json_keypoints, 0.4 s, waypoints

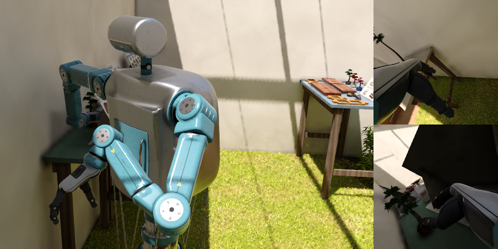R -149 -790 89, -35 -90 -28, -93 36 1, 37, tips 15 21 124, 21 73 126, 4 73 125. L 395 109 121, 0 0 -100, -100 0 0, 96, tips 15 12 123, 21 -106 124, 4 -106 125. Base. Camera 802 998 678, -65 -70 -30, -74 67 4
{"right": {"points": [-107.6, -682.5, 122.4, -122.4, -800.4, 89.0, -175.7, -779.9, 89.3], "thumb": [15.5, 20.9, 124.3], "index": [20.7, 73.2, 125.6], "middle": [4.0, 72.7, 125.1]}, "left": {"points": [395.1, 108.7, 240.6, 336.8, 108.7, 120.7, 452.8, 108.7, 120.4], "thumb": [15.2, 12.0, 123.1], "index": [21.2, -105.7, 124.2], "middle": [4.1, -106.2, 125.3]}, "base": [0.0, 0.0, 0.000]}

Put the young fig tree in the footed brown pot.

{"right": {"points": [-143.4, -760.5, 98.8, -157.2, -878.4, 65.4, -210.6, -858.4, 65.3], "thumb": [15.5, 21.8, 124.3], "middle": [3.9, 72.2, 125.1]}, "left": {"points": [394.9, 108.8, 240.5, 336.8, 108.8, 120.6, 452.8, 108.8, 120.5]}, "base": [0.1, 0.0, 0.000]}
